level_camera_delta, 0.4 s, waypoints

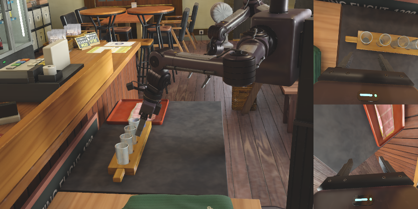R 181 589 1884, -43 87 26, -75 -50 44, 80. L -88 569 1268, -37 93 4, 11 0 99, 76. Base. Camera 744, -2 35 94, 100 5 0

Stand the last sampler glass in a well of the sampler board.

done
